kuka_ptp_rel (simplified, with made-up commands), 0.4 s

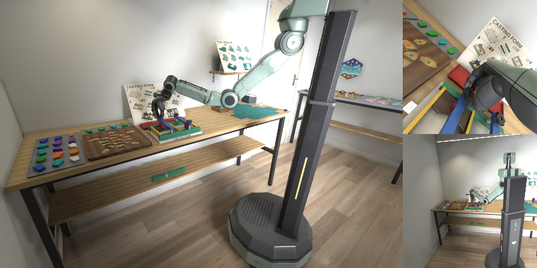R joints -27 39 72 -28 -82 44, 762 250 102, 3 -1 -100, 94 -35 3, 22, tips 11 35 147, 32 74 149, 8 79 150, -13 49 72. Torso joints 674. Base. Camera -39 1166 488, 43 -81 -39, -88 -47 1

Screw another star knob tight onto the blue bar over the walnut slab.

GRIP(8.3)
SET_thumb({thumb_x -14.4, thumb_y -28.2, thumb_z 9.8})
SET_index({index_x 4.1, index_y 12.1, index_z 4.5})
SET_middle({middle_x 1.2, middle_y 16.4, middle_z 6.8})
SET_ring({ring_x 0.0, ring_y -0.5, ring_z 0.7})
